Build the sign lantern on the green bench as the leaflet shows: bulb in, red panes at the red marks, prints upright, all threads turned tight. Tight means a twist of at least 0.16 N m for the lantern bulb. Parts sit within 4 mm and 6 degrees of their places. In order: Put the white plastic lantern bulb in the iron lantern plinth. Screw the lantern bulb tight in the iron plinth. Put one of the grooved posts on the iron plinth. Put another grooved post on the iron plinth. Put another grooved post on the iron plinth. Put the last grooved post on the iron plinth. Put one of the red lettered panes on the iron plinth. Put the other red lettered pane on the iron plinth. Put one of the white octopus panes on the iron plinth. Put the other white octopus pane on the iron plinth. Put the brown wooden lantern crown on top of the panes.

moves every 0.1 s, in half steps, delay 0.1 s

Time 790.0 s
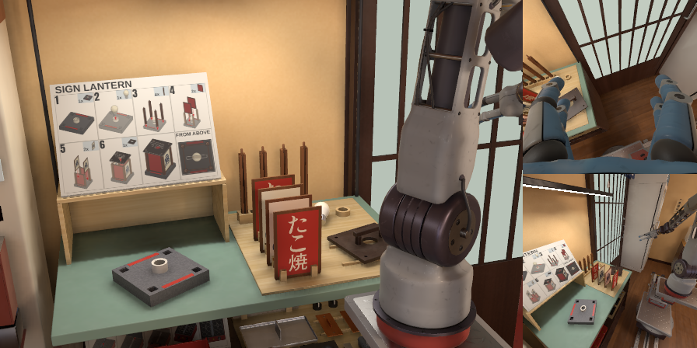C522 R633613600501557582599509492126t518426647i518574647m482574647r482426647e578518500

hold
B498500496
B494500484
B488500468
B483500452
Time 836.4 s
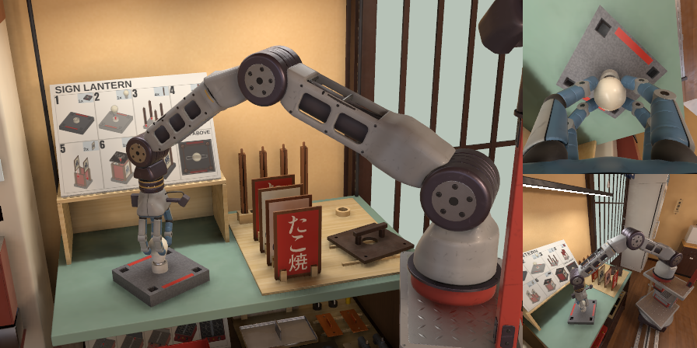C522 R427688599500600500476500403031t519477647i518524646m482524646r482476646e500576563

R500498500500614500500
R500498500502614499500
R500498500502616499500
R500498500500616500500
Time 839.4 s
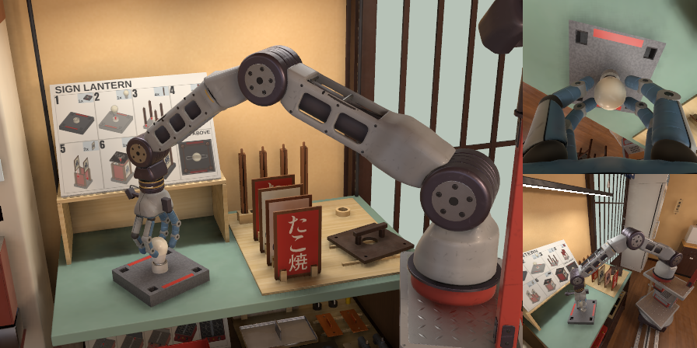C522 R427688599500600500556500583045t519469647i518530646m482530647r482470646e500576562

hold
R500478500t500499500i500501500m500501500r500498500
R503454501t500502500i500499500m500498500r500502500
R507446507t500506500i500496501m500495500r500505500
R516452518500498500500r500505500
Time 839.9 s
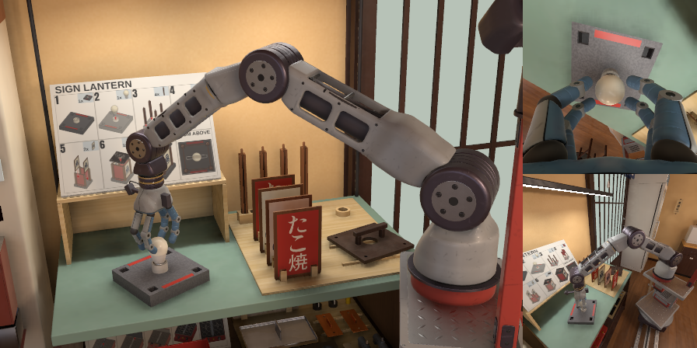C522 R428683599500600500556500583047t519469647i518531646m482531647r482469646e501574562

R533444536502494506500t500506500i500495500m500495500r500505500
R548428553502488515500t500501500i500498500m500499500r500501500
R559422562503484519500t500505499i500493499m500494499r500506499
R562426567503482519500t500501500i500498500m500499500r500501500
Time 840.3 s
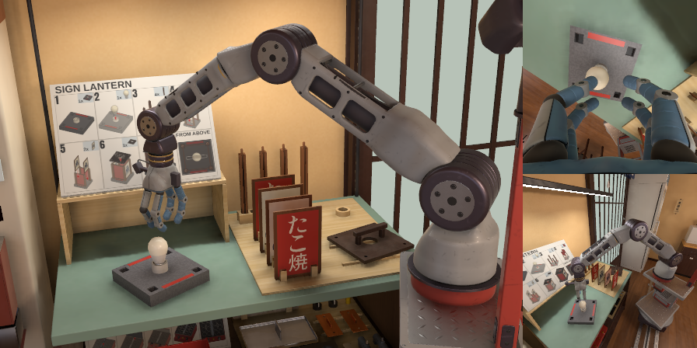C522 R432673604497600501554501584036t519475647i518527647m482526647r482474646e509563564

R566430570504480521500t500502500i500498500m500498500r500502500
R567434571504480521500t500499500
R570436572504482521500
R571440574504482521500
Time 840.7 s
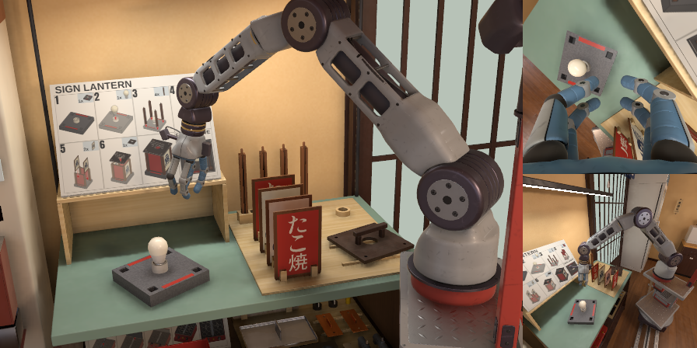C522 R446656620480598502540507591030t519477647i518524647m482524646r482477646e524550568

R572444575504480521500
R573448577504480521500
R575454578504482521500
R577458579504482521500
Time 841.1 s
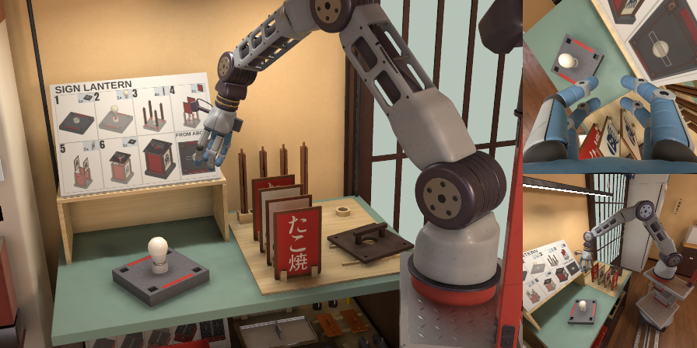C522 R459646633467594501528509596031t519477646i518524647m482523646r482477646e539543572

R578466581504480521500
R581472583504480521500
R583480582504482521500
R584488584504482521500
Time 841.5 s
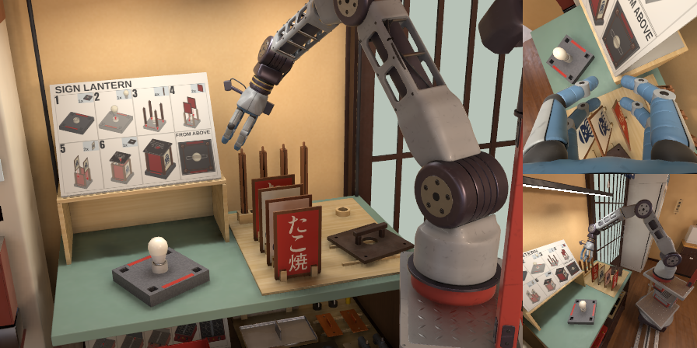C522 R474637650453588498513510599031t519477646i518524647m482523646r482477646e550542580

R584498584504480521500
R584508584504480521500
R582522581504482521500
R581534579504482521500
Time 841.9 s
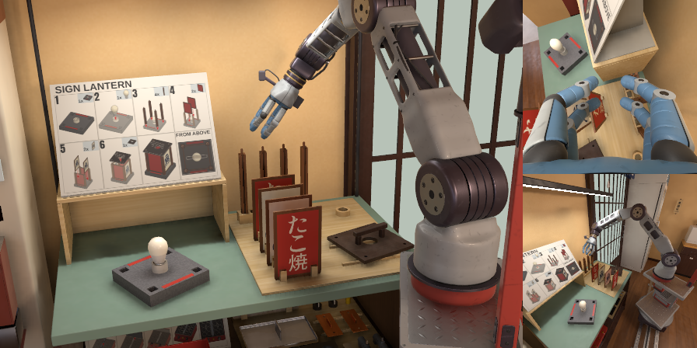C522 R493636669439579492496507600031t519477646i518524647m482523646r482477646e560548592

R578550574504482521500
R573560570504482521500
R561568558503484519500
R545568545504486517500
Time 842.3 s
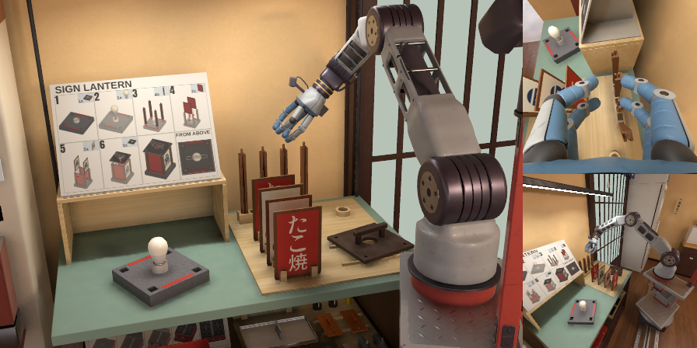C522 R509644684430569485482503598031t519477646i518524647m482523646r482477646e569564608

R519552523502490511500
R500532507502496506500
R493516500
hold
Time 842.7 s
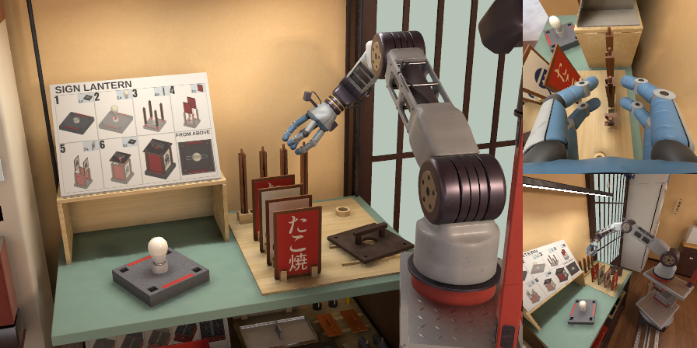C522 R514655690425563481475500597031t519477646i518524647m482523646r482477646e573578616

R500502500500500500500
R500500500
hold
hold
R483516496
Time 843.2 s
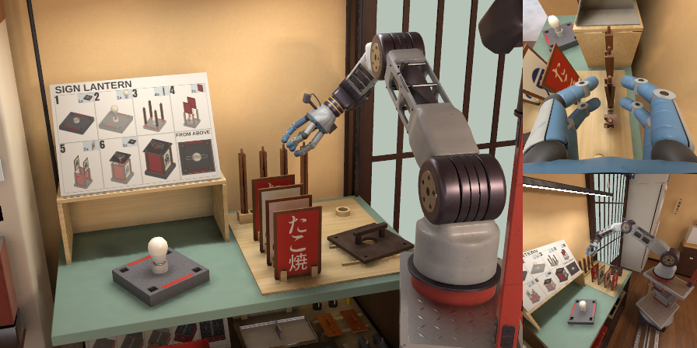C522 R514656690425563481475500597031t519477646i518524647m482523646r482477646e573579616

R467532493t500501500i500498500m500499500r500501500
R458542489498498501500t500505500i500495500m500495500r500504500
R463534490t500508500i500492500m500492500r500508500
R478522495500500500500t500510500i500489500m500490500r500510500
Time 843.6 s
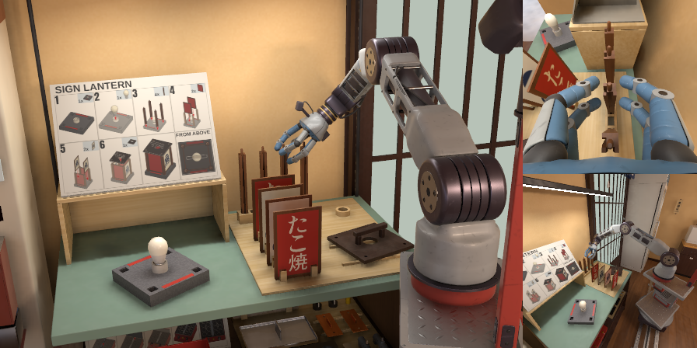C522 R508662688425563480474500597025t519480646i518521647m482521646r482479646e570581617

Rt500503499i500494498m500495499r500505499
R499500498t500510496i500484493m500484494r500516494
Rt500517491i500475486m500473486r500526486
Rt500521489i500472483m500467481r500532481
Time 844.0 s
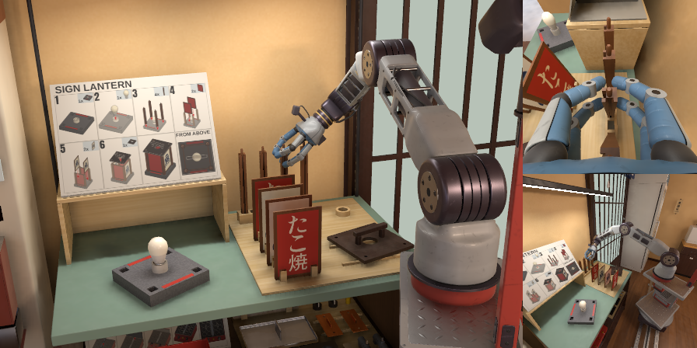C522 R506664688425563480475500597001t519490644i518507643m482514646r482486646e568582617

Rt500515492i500479488r500532482
Rr500531483
Ri500481489
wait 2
R500474500
R500450500
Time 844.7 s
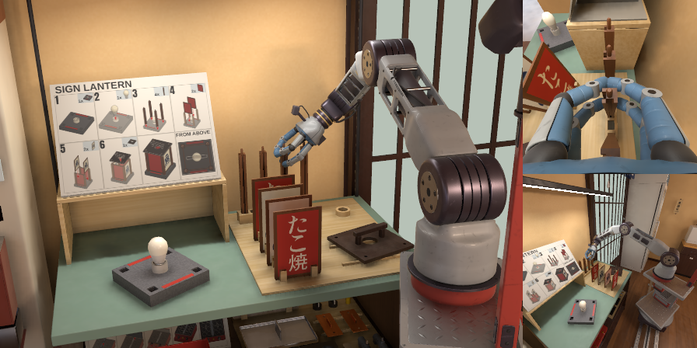C522 R506664688425563480475500597000t519493643i518503641m482514645r482487645e568582617

R499436498
R497438495
R492426479500498500500
R486412466500496500500
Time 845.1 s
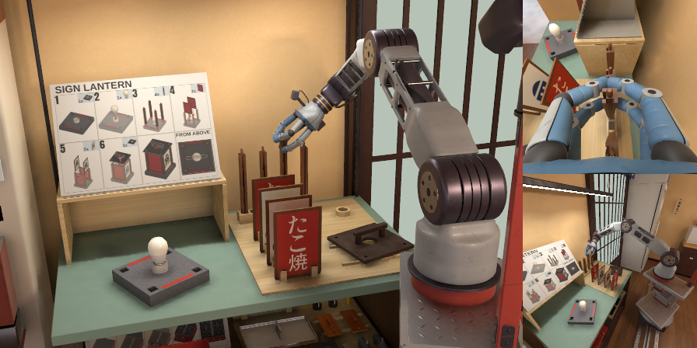C522 R505651687425563480475500597000t519493643i518503641m482514645r482487645e568576614

R475404454500492500500
R469406448500490500500
R460410440500488500500
R452416436500488500500
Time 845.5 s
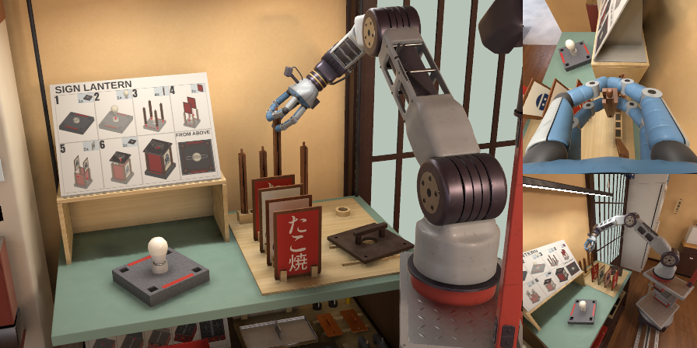C522 R500632677426563476469500595000t519493643i518503641m482514645r482487645e567563606

R443426432500488500500
R436434429500488500500
R429446426500488500500
R426456424500490500500
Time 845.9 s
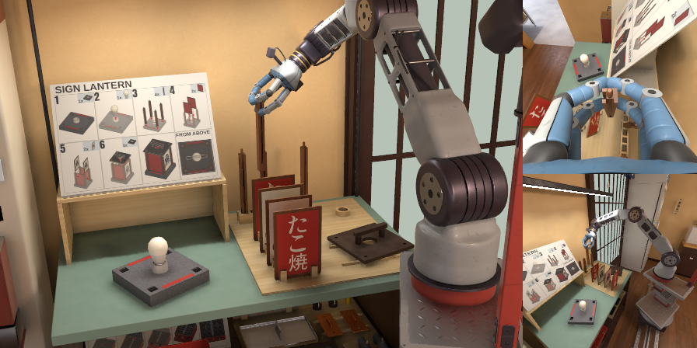C522 R488617663428563471462499592000t519493643i518503641m482514645r482487645e562552596

R420470423497490499500
R416480423498488501500
R412494425500488500500
R411502427500488500500
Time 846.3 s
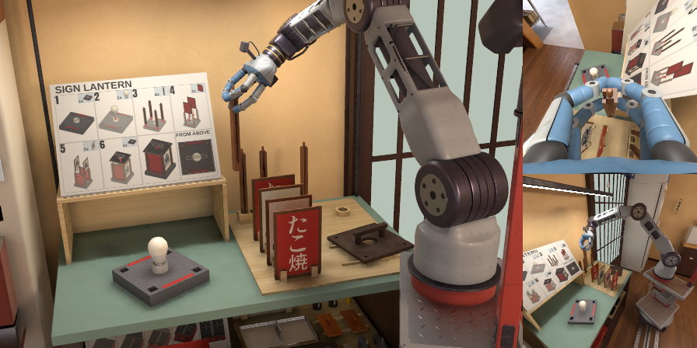C522 R471611647431563465454500589000t519493643i518503641m482514645r482487645e555546587

R412512428500490500500
R411520431500490500500
R411528431500490500500
R410536437500488500500
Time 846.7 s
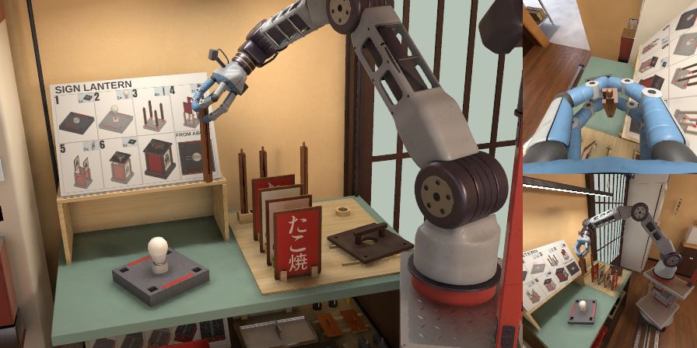C522 R453614632434564460448500585000t519493643i518503641m482514645r482487645e546546582

R413540437500488500500
R412544440500490500500
R415550441500490500500
R416556442501490502500
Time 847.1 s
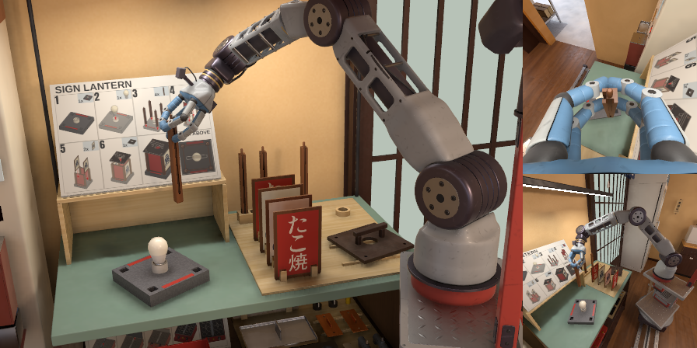C522 R437621620437564455442500581000t519493643i518503641m482514645r482487645e534551580

R416560447501490502500
R417564448500490500500
R419568452500490500500
R422570452500490500500
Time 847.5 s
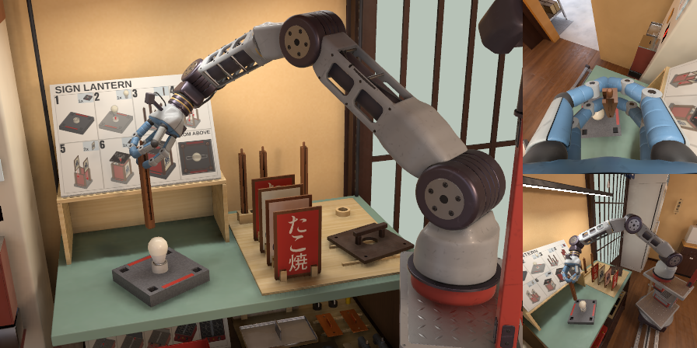C522 R418636607442564450435500576000t519493643i518503641m482514645r482487645e522561579

R430572457
R440570465
R462556477
R481540489
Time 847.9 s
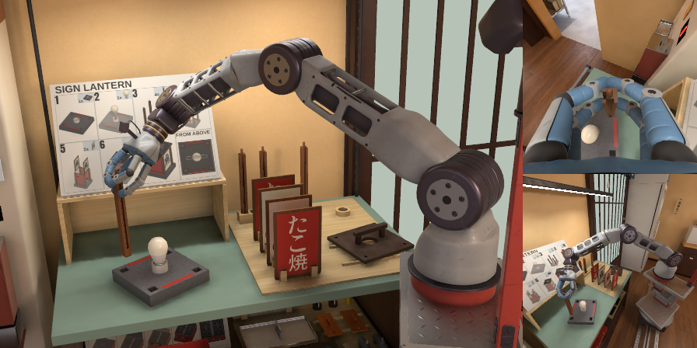C522 R405648599444564448432500573000t519493643i518503641m482514645r482487645e510575578

R496520498
R498510501
hold
R500500500
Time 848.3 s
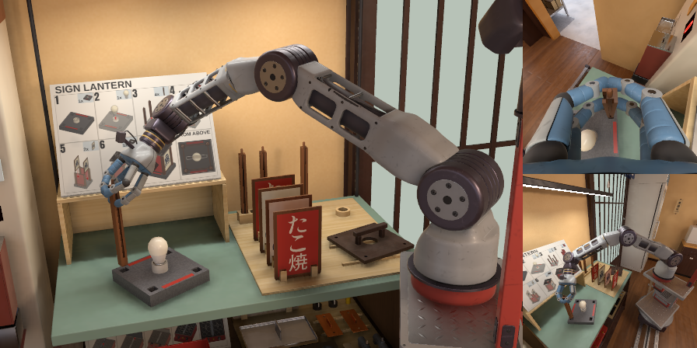C522 R403654598443564448432500574000t519493643i518503641m482514645r482487645e508578578

hold
hold
R503504501499502503500
R504510502
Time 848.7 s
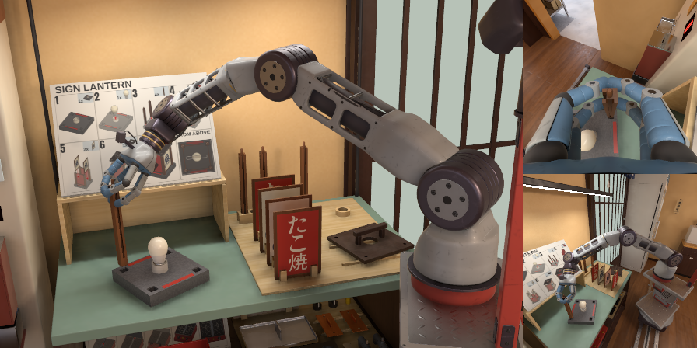C522 R403654598443564448432500574000t519493643i518503641m482514645r482487645e508578578

R502512503
R501516502
R500520500
R500524500
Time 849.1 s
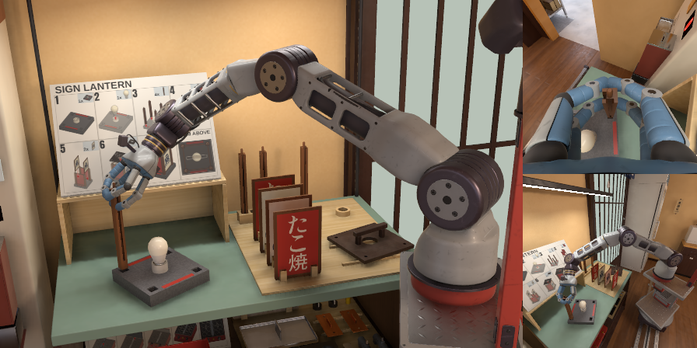C522 R403656598442563448433499574000t519493643i518503641m482514645r482487645e508579578

R500528500
R500528500
R500522500
R500510500
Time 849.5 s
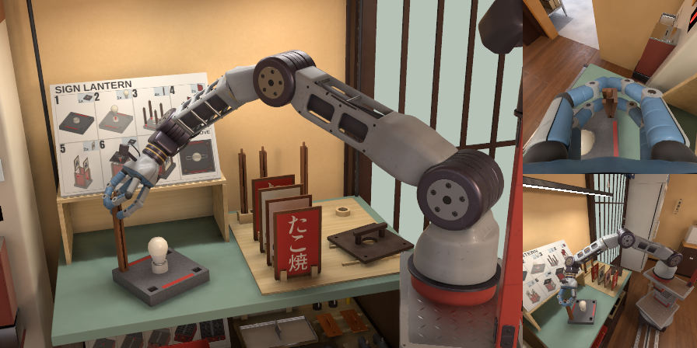C522 R403663598442563448433499574000t519493643i518503641m482514645r482487645e507581579

hold
R500502500
hold
hold
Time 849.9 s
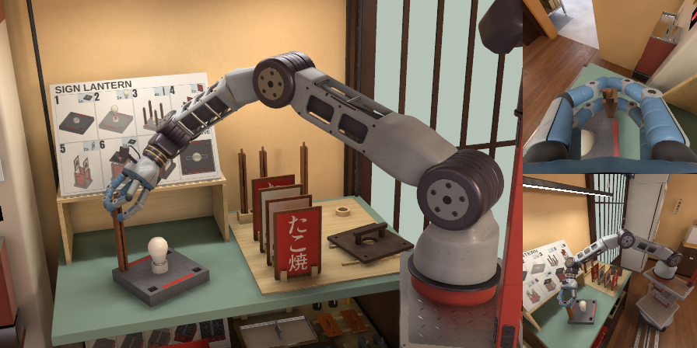C522 R403663598442563448433499574000t519493643i518503641m482514645r482487645e507582579

Rm500469483
Rt500508495i500489494m500477488r500523489
Rt500496501i500505502m500493497r500506498
Rt500488503i500517505m500506501r500494501
Rt500488503i500518505m500507501r500492501
Rm500507501r500492501
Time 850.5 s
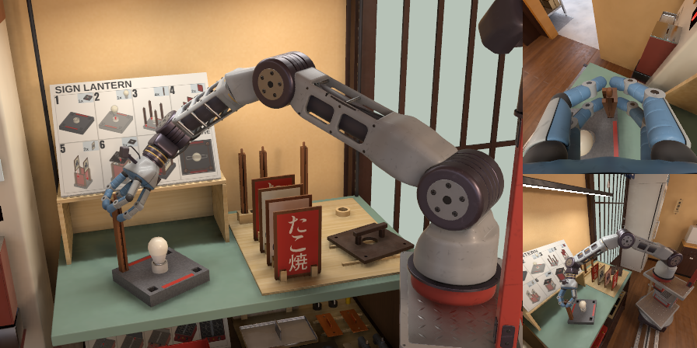C522 R403663598442563448433499574010t519485645i518512644m482516646r482484646e507582579

Rr500496501
Rm500501501
Rr500501500
Rm500499500
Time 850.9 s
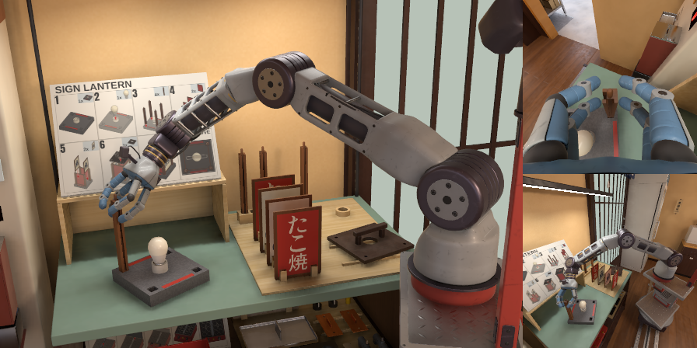C522 R403663598442563448433499574025t519480646i518521646m482522647r482478647e507582579

hold
hold
R515486512t500497501i500503501m500503500r500498500
R528470525
R535456530i500502500
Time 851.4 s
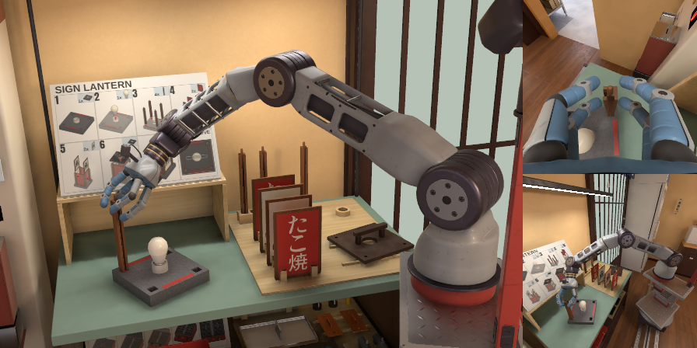C522 R404663599442563448433499574027t519479646i518521646m482521647r482479647e508581579

R536450527t500499500
R547436529500502500500
R559424536500506500500
R564420540500510500500
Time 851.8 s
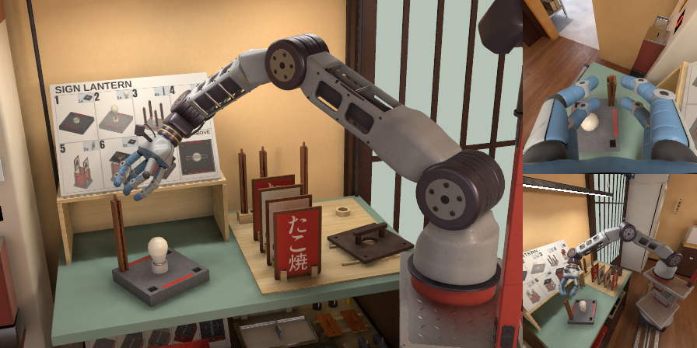C522 R414650606441563449434499575031t519477647i518523646m482524647r482477647e514573581

R567422545500510500500
R569426549500510500500
R572430549500512500500
R574436553499512498500
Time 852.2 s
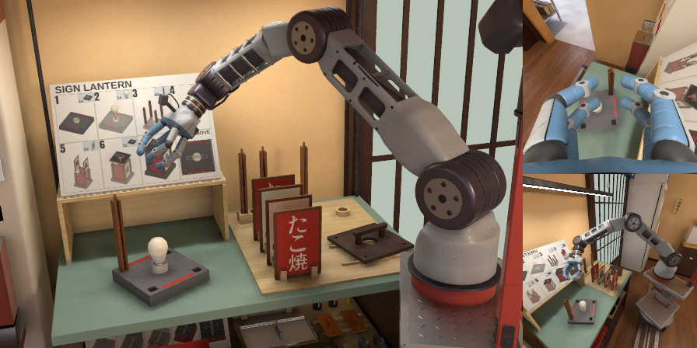C522 R426636614438563453439498579031t519476647i518523646m482524647r482477647e526560581

R575442559499512498500
R577452565500512500500
R578458567500512500500
R580468570500510500500
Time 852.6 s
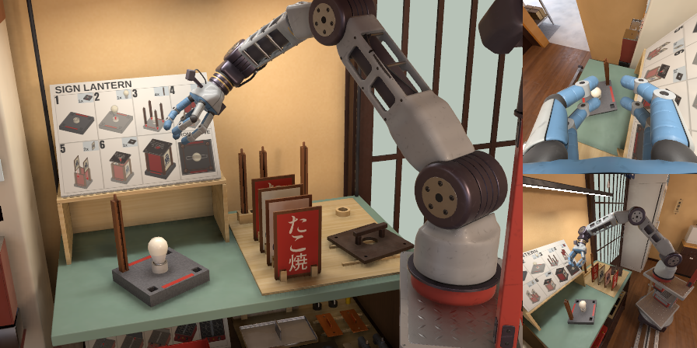C522 R443623628433563460448499585031t519476647i518523646m482524647r482477647e537551582

R579480573499510498500
R578494578500512500500
R577506579500512500500
R573520581500512500500
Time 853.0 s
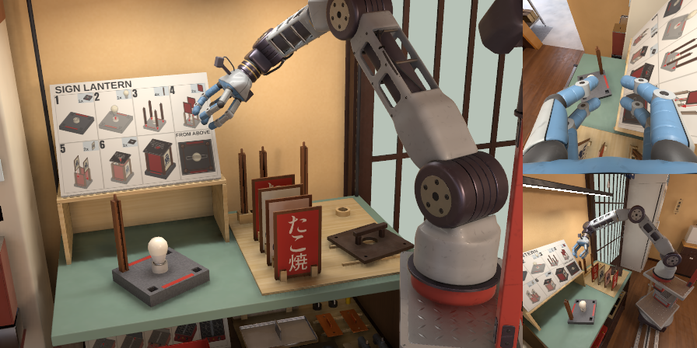C522 R459620644430563465455499589031t519476647i518523646m482524647r482477647e546550587

R569532579500512500500
R564546578499512498500
R560552576500512500500
R552564574500512500500
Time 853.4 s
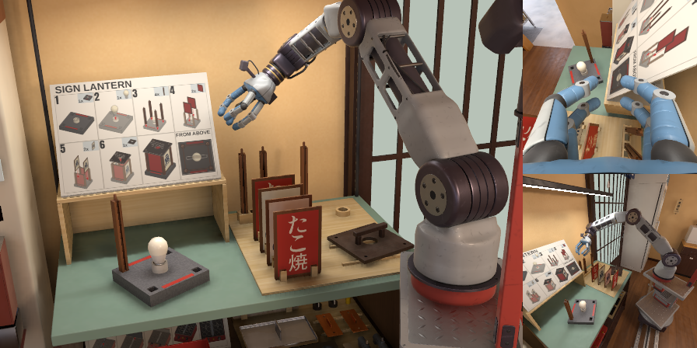C522 R472625658428563470462499592031t519476647i518523646m482524647r482477647e553555595

R547572570500512500500
R540580567500512500500
R537584562500512500500
R527582554500512500500
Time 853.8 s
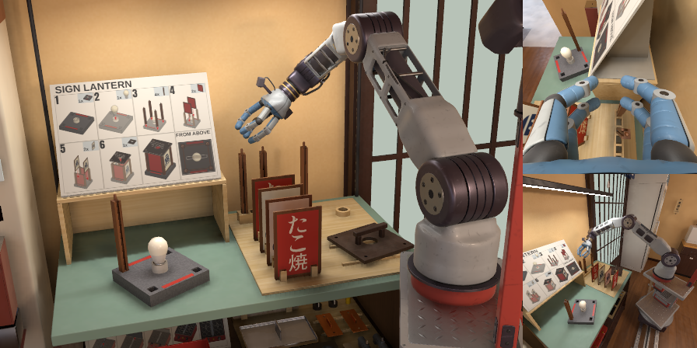C522 R483642675425562477470500595031t519476647i518523646m482524647r482477647e557566605

R518574543500510500500
R503552524
R494532509
R490514499502502499500
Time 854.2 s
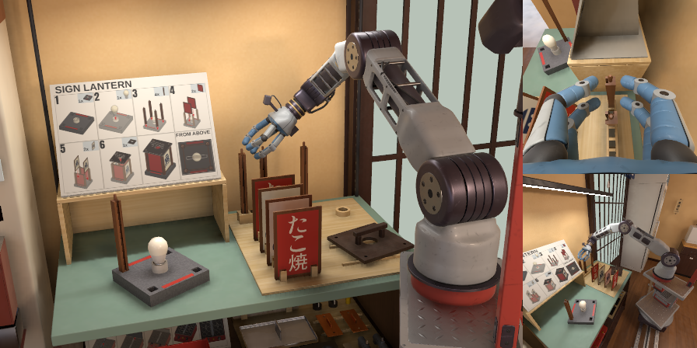C522 R485655682424562480475500597031t519476647i518523646m482524647r482477647e558577612

hold
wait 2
R500500500
hold
R497504499
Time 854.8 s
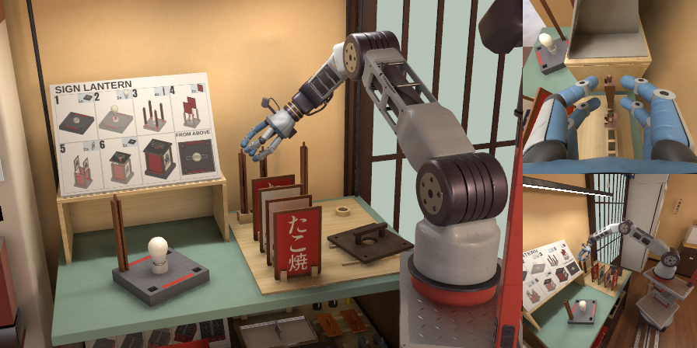C522 R484656682424563482476500597031t519476647i518523646m482524647r482477647e557577612

R483516496
R469530492498498501500t500503500i500499500m500497500r500502500
R460536490t500506500i500495500m500494500r500505500
R463534490t500509500i500492500m500491500r500509500
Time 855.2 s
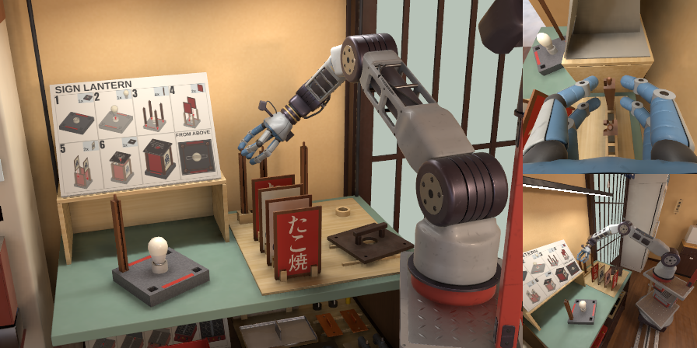C522 R481659682424563481476500597030t519477647i518523646m482523647r482477647e555579612

R475520494t500506500i500489500m500494500r500507500
Rt500506500i500495500m500494500r500505500
Ri500495500m500495500r500505500
Rt500505498i500494498m500491497r500508497
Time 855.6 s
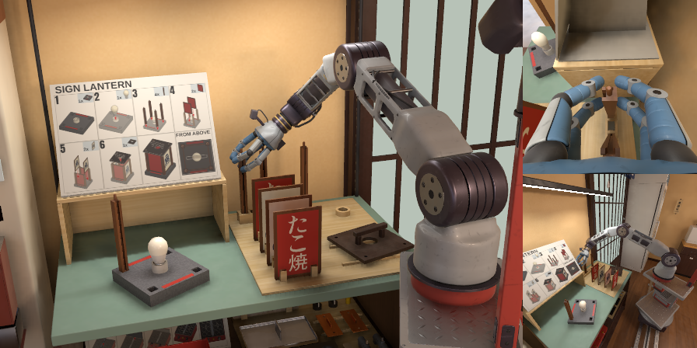C522 R476664680424562480475500597014t519485647i518515647m482516647r482484647e552583613

Rt500510495i500485493m500482492r500517492
Rt499500500i500499500m500496499r500504499
Rt500497502i500504502m500496499r500504500
Rt500498501i500502502m500494498r500505499
